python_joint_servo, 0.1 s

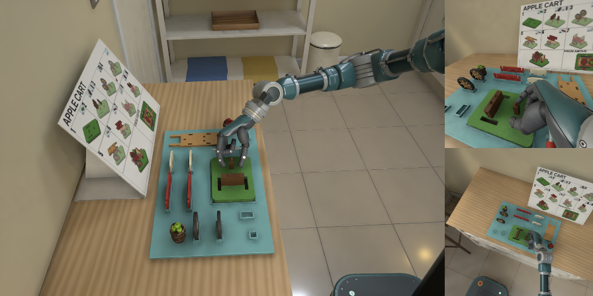R joints 25 48 -31 91 79 -41 21, 585 -173 42, 1 67 -75, 100 2 3, 20, tips 16 22 125, 15 71 126, 6 43 73, -10 41 65, -22 39 59. Torso joints 749. Base. Camera 596 551 750, 1 -74 -67, -100 0 -2
arm.servo_j([0.428, 0.840, -0.540, 1.586, 1.382, -0.722, 0.370])
arm.gripper.move(0.020)
arm.move_thumb(0.016, 0.022, 0.125)
arm.move_index(0.015, 0.071, 0.126)
arm.move_middle(0.006, 0.043, 0.073)
arm.move_ring(-0.010, 0.041, 0.065)
arm.move_little(-0.022, 0.039, 0.059)
torso.move(0.749)
base.move(0.000, 0.000, 0.000)

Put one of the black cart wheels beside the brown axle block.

arm.servo_j([0.435, 0.846, -0.538, 1.597, 1.377, -0.730, 0.386])
arm.move_middle(0.006, 0.044, 0.075)
arm.move_ring(-0.010, 0.041, 0.066)
arm.move_little(-0.021, 0.040, 0.059)
